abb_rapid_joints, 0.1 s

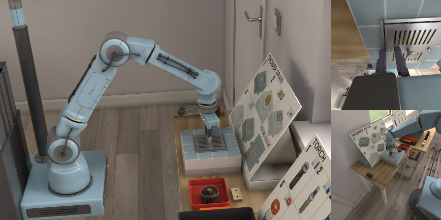R joints -6 27 -8 95 -14 68 -33, 574 1 89, 0 0 -100, 18 -98 0, 18. Torso joints 345. Base. Camera 404 -1583 1078, 1 87 -49, 100 -5 -5
MoveAbsJ [-5.8,27.3,-8.1,94.9,-14.2,68.2,-32.6], vmax, fine, tool0;
g_MoveTo 17.5;
Set_torso [345.3];
Set_base [0.0,0.0,0.0];

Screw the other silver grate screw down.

MoveAbsJ [-0.8,26.8,-1.3,95.5,-17.8,67.8,-56.5], vmax, fine, tool0;
Set_base [0.0,0.1,0.0];
